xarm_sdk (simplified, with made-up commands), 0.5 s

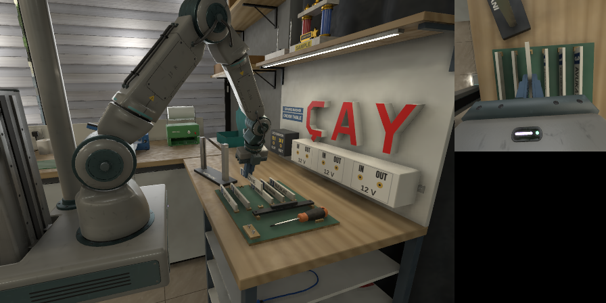R 483 256 977, -2 34 -94, 100 7 0, 7. Base. Camera 193 -513 1285, 25 93 -25, 96 -27 -2
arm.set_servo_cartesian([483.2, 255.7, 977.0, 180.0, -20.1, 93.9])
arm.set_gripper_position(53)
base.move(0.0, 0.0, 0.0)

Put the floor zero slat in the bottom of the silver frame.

arm.set_servo_cartesian([477.9, 269.4, 1098.3, 180.3, -20.1, 98.7])
arm.set_gripper_position(2)
base.move(0.2, 0.0, 0.0)
